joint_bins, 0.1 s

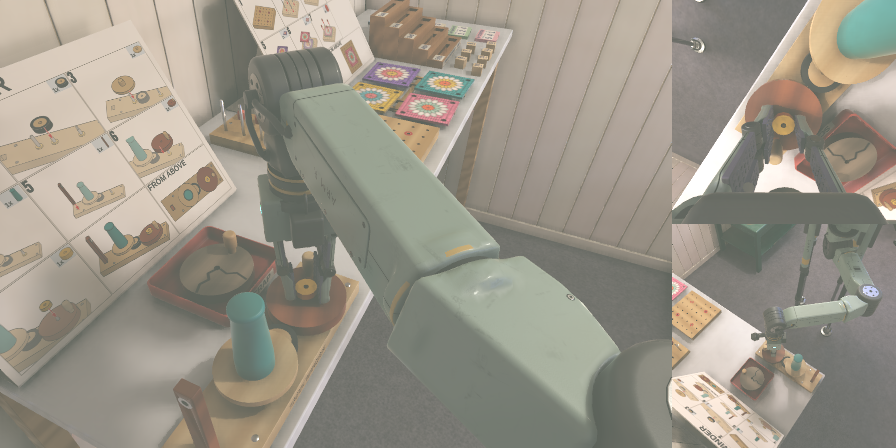R joints -28 100 85 90 80 95 12, 751 -163 61, 0 0 -100, 96 27 0, 26. Torso joints 571. Camera 693 228 485, 4 -76 -64, -100 -6 1

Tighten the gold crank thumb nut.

128 126 127 128 130 130 173 36 128
